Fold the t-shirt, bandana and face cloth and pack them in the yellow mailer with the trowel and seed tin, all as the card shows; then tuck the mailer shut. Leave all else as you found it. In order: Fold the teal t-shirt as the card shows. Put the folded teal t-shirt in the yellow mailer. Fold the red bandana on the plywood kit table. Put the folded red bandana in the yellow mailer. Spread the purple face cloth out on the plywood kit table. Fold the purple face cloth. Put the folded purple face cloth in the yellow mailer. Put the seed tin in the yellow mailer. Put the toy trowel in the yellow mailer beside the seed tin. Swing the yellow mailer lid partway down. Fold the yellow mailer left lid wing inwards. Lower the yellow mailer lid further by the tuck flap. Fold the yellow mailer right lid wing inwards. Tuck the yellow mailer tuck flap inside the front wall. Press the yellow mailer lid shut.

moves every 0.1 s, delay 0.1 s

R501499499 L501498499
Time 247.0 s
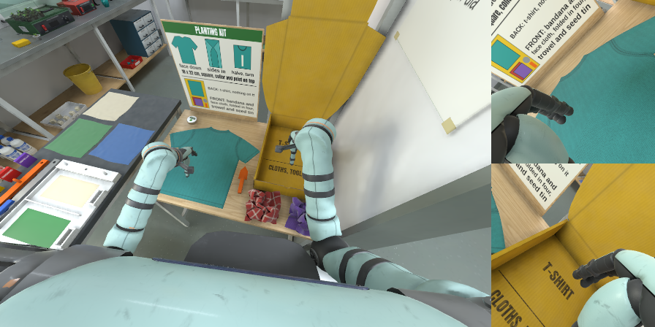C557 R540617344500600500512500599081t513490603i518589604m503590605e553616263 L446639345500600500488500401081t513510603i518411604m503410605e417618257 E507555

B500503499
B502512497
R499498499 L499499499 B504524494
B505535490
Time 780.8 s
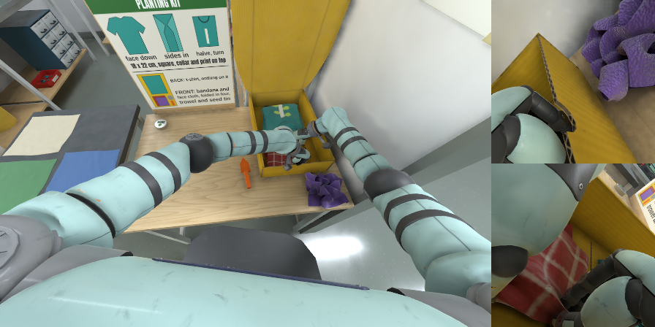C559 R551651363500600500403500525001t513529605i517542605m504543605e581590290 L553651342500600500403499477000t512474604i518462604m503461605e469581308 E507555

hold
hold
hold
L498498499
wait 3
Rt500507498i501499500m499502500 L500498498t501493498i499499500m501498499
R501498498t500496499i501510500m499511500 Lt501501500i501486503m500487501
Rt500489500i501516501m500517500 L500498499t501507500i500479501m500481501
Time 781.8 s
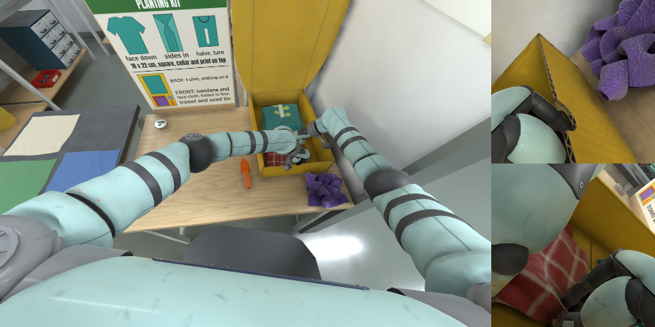C559 R552651363500600500403500525001t513529605i517543605m504543605e581590290 L553651341500600500403500477000t512474604i518462604m503461605e469581308 E507555

R501498498t500487500i500517500 L501498499t501509501m500486500
R502498498t500491500m500509500 Li499484498m501487499
R502498498i500505499 L500498499t500503500i499488498m501491499
R501497499t500499500 L500498499i500497500m500495500
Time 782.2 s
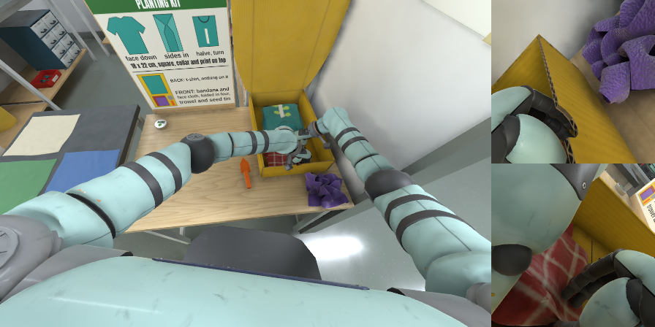C559 R552651363500600500403500525026t513520605i518558606m504559605e582590289 L554650341500600500403500477024t513480604i518443605m503444605e470581308 E507555

R502496499 L500497499i500502501m500499500
R502495498 L500495499m500501500
R501493498 L500493499t500496500i500500501
R499492498 L499492499t500491499i500501500m500502500
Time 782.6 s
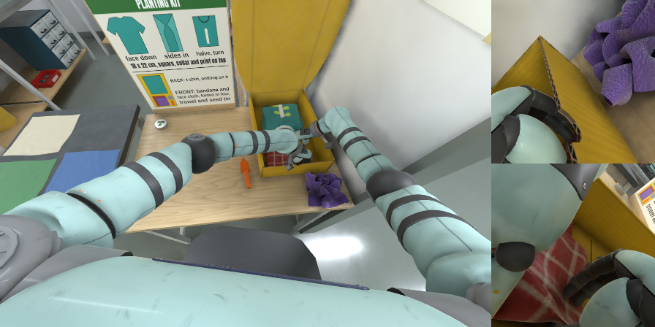C559 R554650363500600500403500525031t513518604i518561605m503561605e583590289 L555650342500600500403500477031t513482604i518438605m504438605e470580308 E507555

R499490498 L499490499t501488498i500504499m500503499
R499488499 L499488498t500504500i500502500m500501500
R498487499 L498487498m500499500
R498487499 L498487499
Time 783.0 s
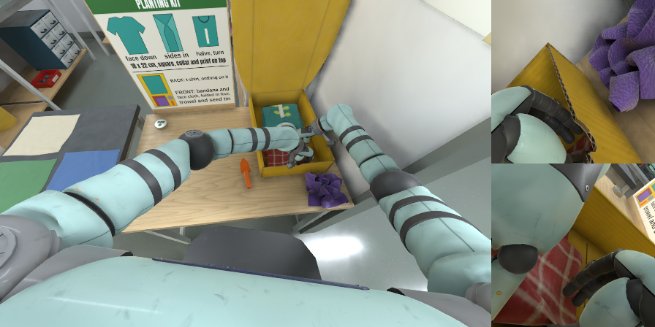C559 R554647362500600500403500525031t513518604i518561605m503561605e585590288 L555647342500600500403500477020t513473603i518440605m504441605e469578309 E507555

R498487499 L498487499
R498487499 L498487499
R499489498 L498489499
R499491498 L498491498
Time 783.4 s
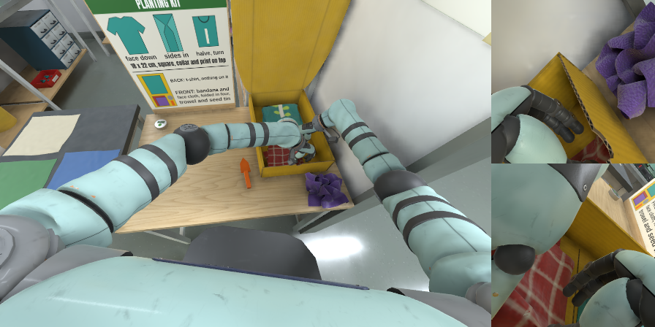C559 R553641363500600500403500525031t513518604i518561605m503561605e587589288 L554641342500600500403500477030t513482604i518440605m504439605e467576311 E507555

R499494499 L498494498
hold
hold
R495499498 L495499499e498497502
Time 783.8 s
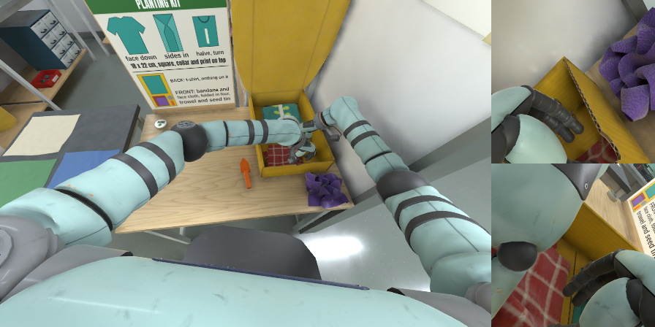C559 R554639362500600500403500525031t513518604i518561605m503561605e588589288 L554639342500600500403500477030t513482604i518440605m504439605e466575312 E507555

R491499498 L492499498
R489500498 L489500498
R487502498 L487501497
R486503498 L485503497
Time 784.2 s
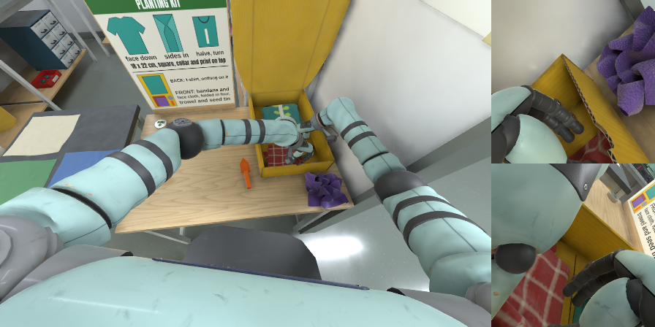C559 R551640362500600500403500525031t513518604i518561605m503561605e586589288 L551640341500600500403500477030t513482604i518440605m504439605e463574314 E507555

R485505498 L485505498
R486506498 L486506498
R486507499 L487507498
R486509499 L488510498
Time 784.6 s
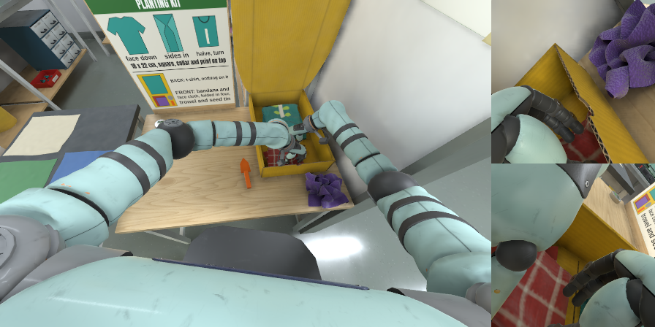C559 R545643362500600500403500525031t513518604i518561605m503561605e583591288 L546643341500600500403500477030t513482604i518440605m504439605e457576315 E507555

R489510499 L488511499
R492510500 L492510499
R496509499 L496510499
R498508499 L499508499
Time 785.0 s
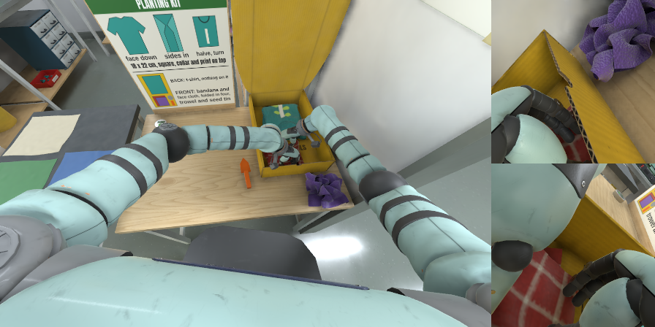C559 R540648362500600500403500525031t513518604i518561605m503561605e579592289 L541648341500600500403500477030t513482604i518440605m504439605e454579314 E507555

R499506499 L500506498
hold
L499499499
hold
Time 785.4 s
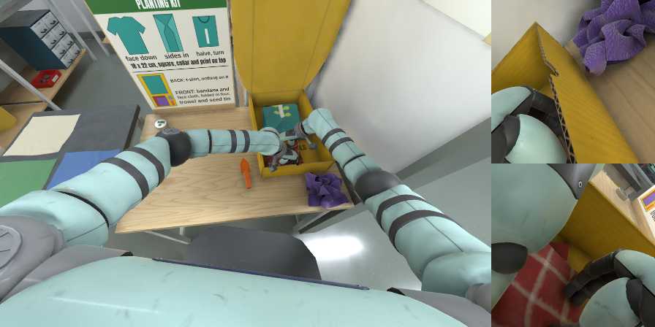C559 R540651362500600500403500525031t513518604i518561605m503561605e577592290 L541651341500600500403500477030t513482604i518440605m504439605e454581313 E507555

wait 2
R500499498
L499499499
R499499499
hold
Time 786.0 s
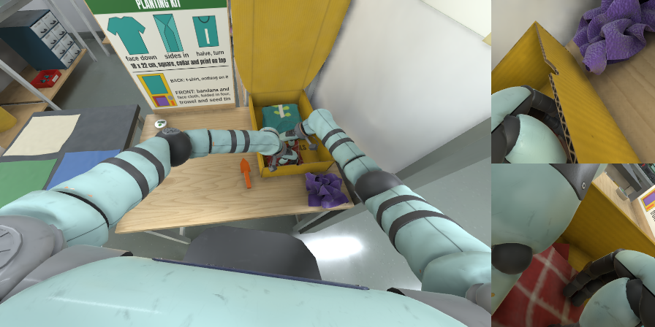C559 R540651362500600500403500525031t513518604i518561605m503561605e577592289 L541651341500600500403500477030t513482604i518440605m504439605e455581313 E507555

L499499499
hold
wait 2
R499499498 L499499498
R497500498 L497499498
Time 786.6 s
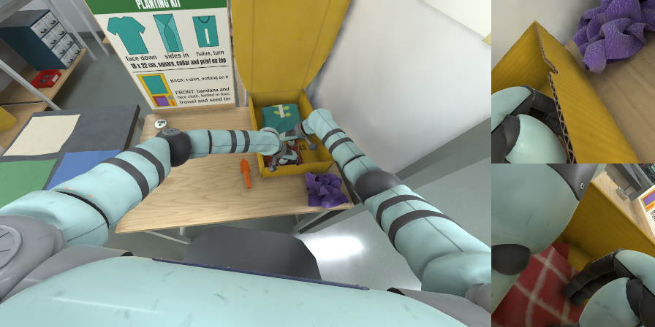C559 R540651362500600500403500525031t513518604i518561605m503561605e577592290 L541652341500600500403500477030t513482604i518440605m504439605e455581312 E507555

R496499499 L495498498
R495499499 L495499499
R495499498 L495499499
R496499498 L495499498
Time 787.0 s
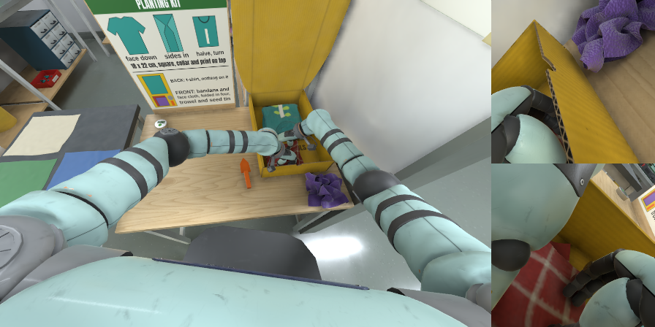C559 R538652362500600500403500525031t513518604i518561605m503561605e576592290 L540652341500600500403500477030t513482604i518440605m504439605e453581313 E507555

R496499498i500500501 L496500498
R495499498 L496500499
R495500498 L495500499
R496500499 L494500498
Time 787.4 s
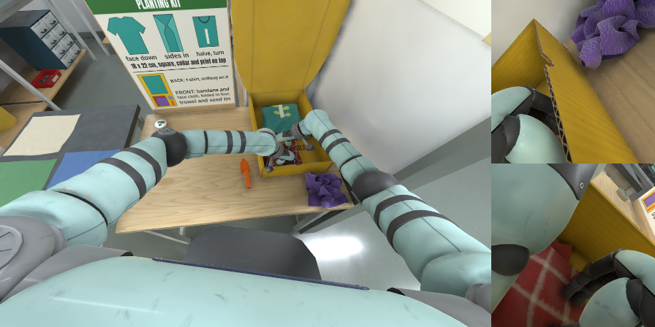C559 R536652362500600500403500525030t513517604i518559605m503561605e575593290 L538652341500600500403500477030t513482604i518439605m504439605e451581313 E507555

R496500499t500501500i500503500 L494501498t500501501
R495500498 L495501499
R496499498i500505500 L496500499
Rt499501500
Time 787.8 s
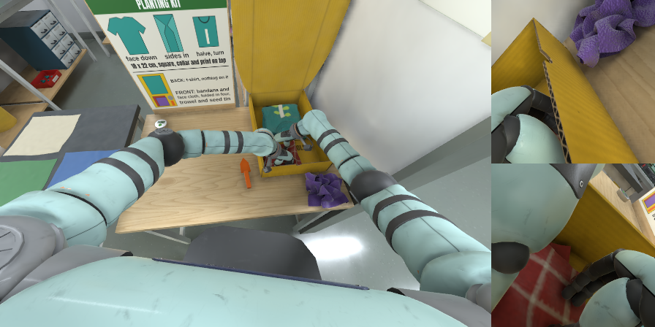C559 R535652362500600500403500525029t513518604i518558605m503561605e575593290 L537652341500600500403500477029t513481604i518439605m504439605e450581313 E507555

Ri500504501 L498501499
Lt499503500
hold
Lt499504500
hold
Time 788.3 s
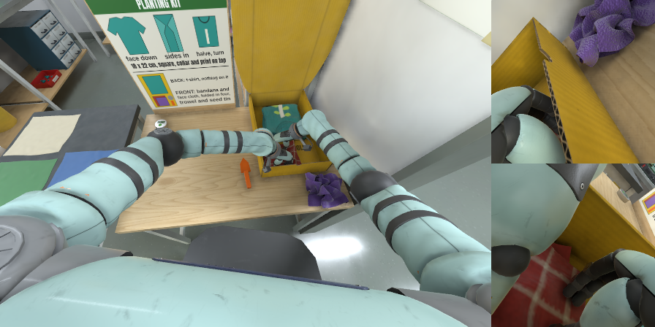C559 R534652362500600500403500525030t512519604i517561606m503561605e575593290 L536652341500600500403500477029t513481604i518439605m504439605e449581314 E507555

R499497499t501496500i500505500m500503500 L498498499t499507500i500498499m500497500
R500493499i500506500 L499494499i500497499
R500487500 L500488499t500505500i500497500
R500483499t500499500i500499500 L501484499500499499500t501500500
R500482499500499501500 L501482498t501498500
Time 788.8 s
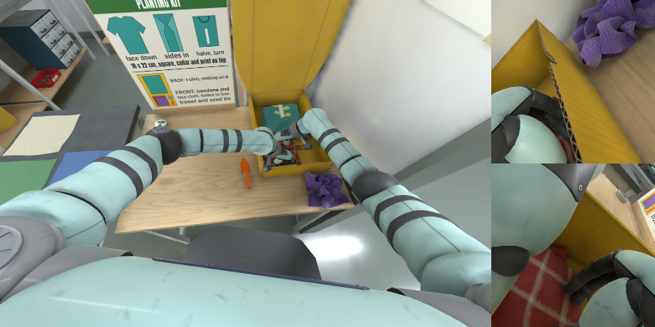C559 R535650362500600500403500525037t513516604i518566606m503563605e576593289 L536651340500600500403500477037t512487604i518437605m504437605e449580314 E507555

R501480499 L500480498
R501478500500499500500 L499477498500499500500
R499476500 L497473498500498500500
R499473499500499500500 L495469497500497500500
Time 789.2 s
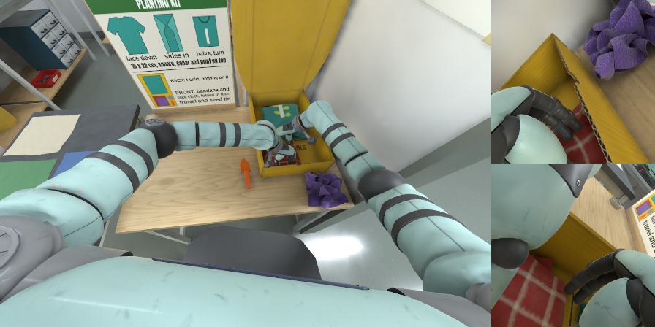C559 R535641362500600500403500524037t513515604i517564606m503564605e579591290 L537641340500600500403500476037t513486604i518436605m504436605e446576316 E507555

R499472499 L494467494500496500500
R498475500 L494473491500495500500
R499482499500501500500 L496483489500494500500
R499489498500503500500 L499491484500492500500
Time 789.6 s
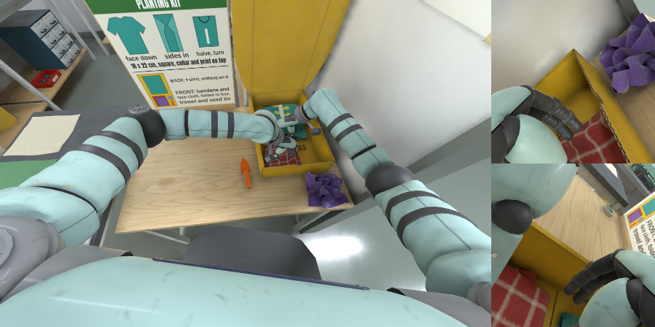C559 R535630362500600500403500523037t513515604i517564606m503564605e582588291 L534629338501600500405501470037t513485604i518436605m504436605e441569319 E507555

R498493497500504500500 L503496476500491501500
R497495496500505500500 L505497469500490501500
R498495496500506500500 L506497465500489500500
R498496495500506500500 L507498466500488499500
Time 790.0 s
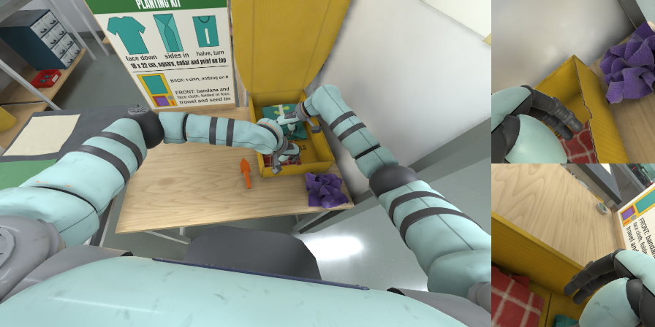C559 R534627362500600500404500529037t513515604i517564606m503564605e584588290 L535626328500600501410500457037t513485604i518436605m504436605e441571318 E507555

R498497495500507500500 L508499469499488500500
R498497494500510500500 L513502473499488500500
R498497492500512500500 L521507476500488500500e529513491
R499498491500513500500 L527513479500489500500e535514487
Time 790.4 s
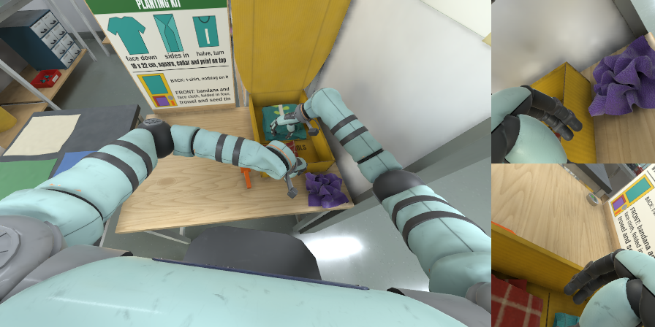C559 R533626360500600500407500538037t513515604i517564606m503564605e587590288 L539626316500600500418500443037t513485604i518436605m504436605e447577315 E507555

R499498491500513500500 L530516482500489500500e537516483
R499498491500513500500 L528517486500489500500e535514481
R499498491500513500500 L524517491501490500500
R499498491500512500500 L519516495501492500500e524506486
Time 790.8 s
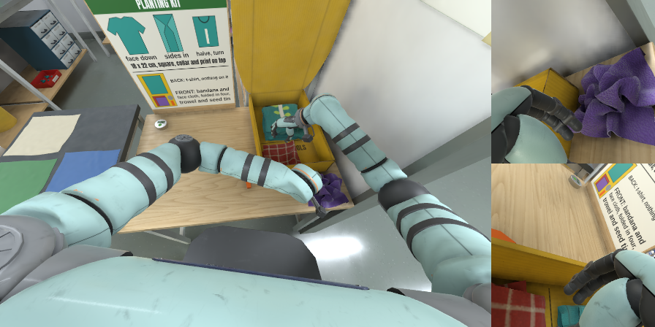C559 R533626356500600500418500558037t513515604i517564606m503564605e590593283 L552634307500600500431500428037t513485604i518436605m504436605e463584308 E507555

R499499492500511500500 L514516497500495499500e519497493
R499499493500510500500 L510514499500497499500e515495496
R499498494500509500500 L508513500500498500500e512499494
R500499494500509500500 L506512499500498500500
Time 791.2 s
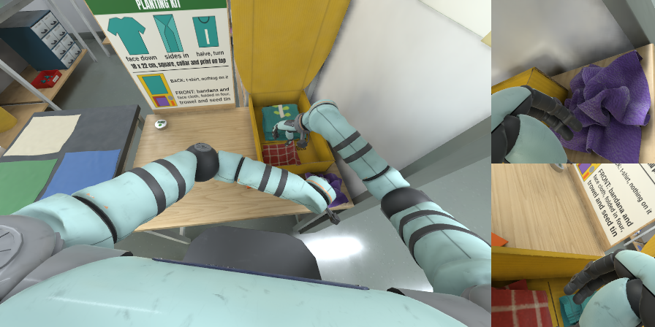C559 R533625354500600500429500570037t513515604i517564606m503564605e592596280 L559641306500600500437500422037t513485604i518436605m504436605e473584304 E507555

R500499494500508500500 L505511499500498500500
R500498495500507500500 L504509500500498500500
R500498496500505500500 L502508499
R499499497500504499500 L501505499500499499500
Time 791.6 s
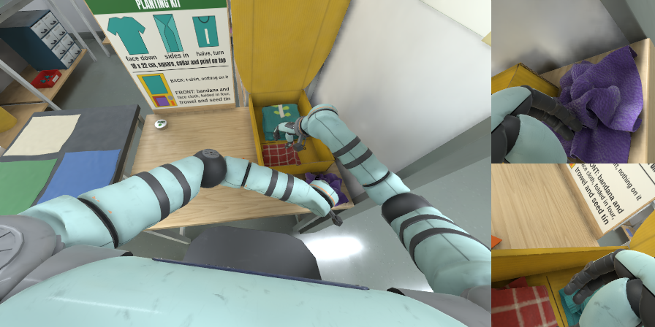C559 R533625351500600500440500580037t513515604i517564606m503564605e592597277 L562647306499600500440500420037t513485604i518436605m504436605e477586300 E507555

R499499498
R499498499500500500500 L499499499
hold
hold
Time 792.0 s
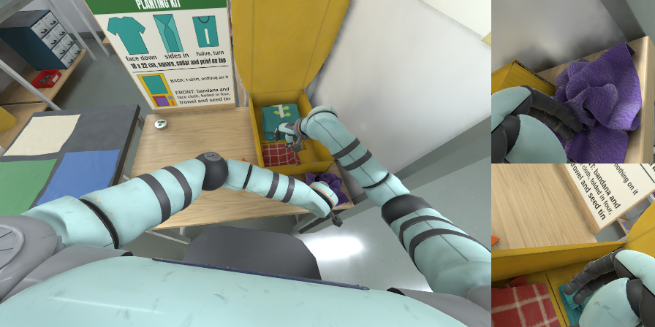C559 R533625351500600500442500582037t513515604i517564606m503564605e592598277 L563649306500600500441500419037t513485604i518436605m504436605e477587299 E507555

L498499499500498500500
L496500498500495500500
L496502498500493500500
L497503498500493500500
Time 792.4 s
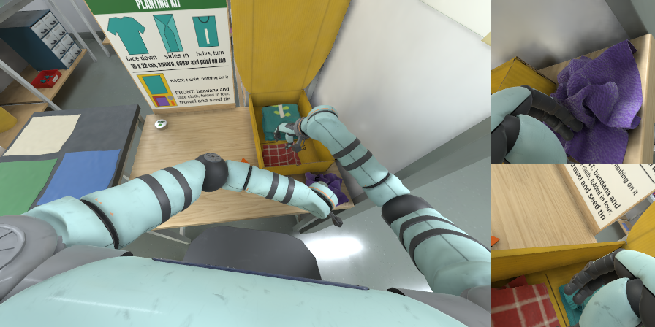C559 R533625351500600500442500582037t513515604i517564606m503564605e592598277 L562649306500600500444500417037t513485604i518436605m504436605e477587299 E507555

L498505498500494500500
L498505499
L498503499
L499500500
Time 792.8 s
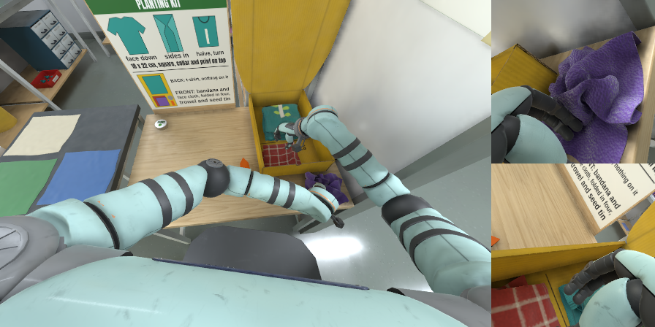C559 R533625351500600500442500582037t513515604i517564606m503564605e592598277 L562652306500600500451500413037t513485604i518436605m504436605e478590296 E507555

hold
hold
hold
L499500499
L499501499
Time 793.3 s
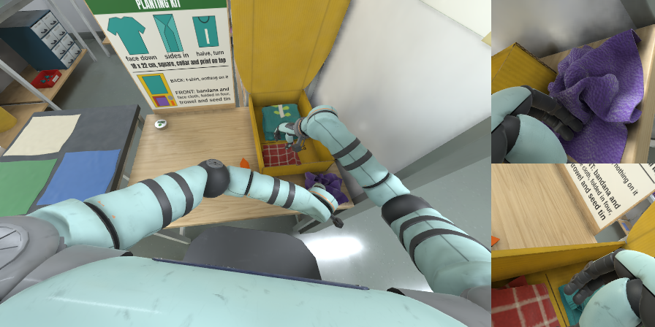C559 R533625351500600500442500582037t513515604i517564606m503564605e592598277 L562652306500600500451500413037t513485604i518436605m504436605e478590296 E507555

L499501499
L499501499
L499502499
L499501499m500501501
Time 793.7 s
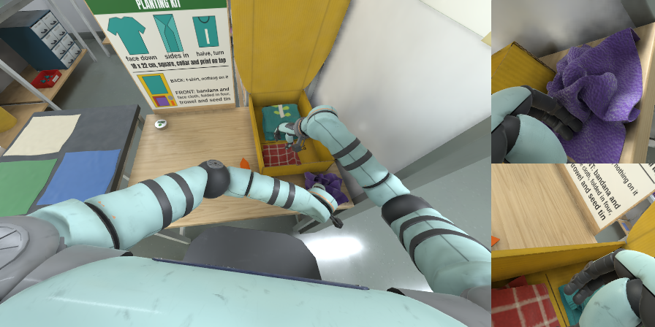C559 R534625351500600500442500582037t513515604i517564606m503564605e592598277 L562653306500600500451500413037t513485604i518436605m504436605e478590296 E507555

Lt500499500
Li500501500
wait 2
Lt500495500i500505500m500505500
L499500500
Lm500505500
